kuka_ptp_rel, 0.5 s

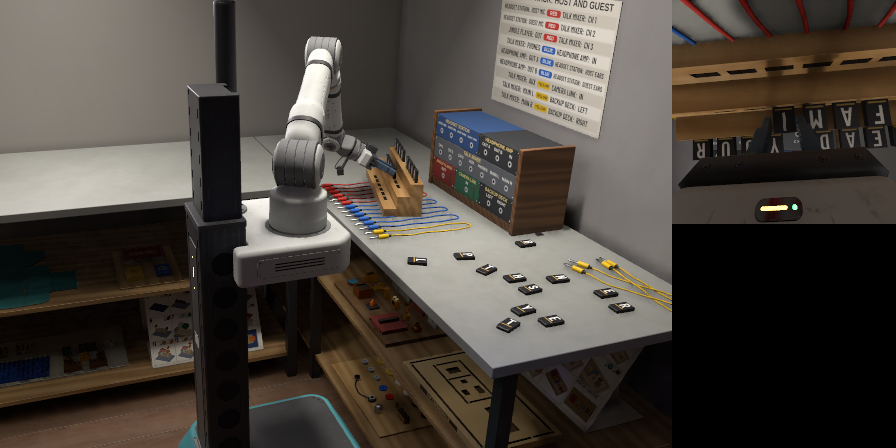R joints -59 53 95 95 -59 -37, 538 434 96, 84 -26 -48, 29 96 0, 35. Torso joints 519. Base. Camera -491 -1542 796, 36 85 -38, 92 -38 3

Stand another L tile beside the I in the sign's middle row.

PTP_REL {A1 1.14, A2 -10.04, A3 9.87, A4 -3.35, A5 3.59, A6 1.66}
GRIP(35.4)
